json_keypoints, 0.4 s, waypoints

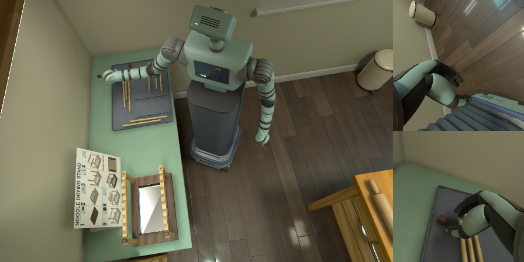R 51 -749 871, 1 -37 -93, -100 -6 1, 31, tips 13 18 104, 17 62 105, 3 61 105. L 39 353 555, 5 -40 -92, 79 -55 28, 30, tips 13 -18 104, 17 -61 105, 3 -60 105. Base. Camera 824 275 2300, -36 -20 -91, -36 93 -6
{"right": {"points": [49.4, -705.5, 982.6, 76.2, -747.8, 870.6, 25.2, -751.0, 871.2], "thumb": [12.7, 17.6, 104.5], "index": [17.3, 61.6, 105.1], "middle": [3.2, 61.0, 105.2]}, "left": {"points": [32.9, 401.3, 665.2, 58.6, 339.7, 562.4, 19.2, 367.0, 548.3], "thumb": [12.8, -18.0, 104.2], "index": [17.3, -61.0, 105.3], "middle": [3.0, -60.2, 105.1]}, "base": [0.0, 0.0, 0.000]}

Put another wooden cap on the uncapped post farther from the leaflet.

{"right": {"points": [32.6, -727.5, 962.5, 57.9, -773.0, 851.4, 7.0, -772.3, 851.2], "thumb": [12.8, 18.2, 104.5], "middle": [3.2, 60.2, 105.2]}, "left": {"points": [32.8, 401.4, 665.4, 58.4, 339.8, 562.6, 19.2, 366.9, 548.6], "thumb": [13.0, -18.4, 104.2]}, "base": [-0.1, 0.0, 0.000]}
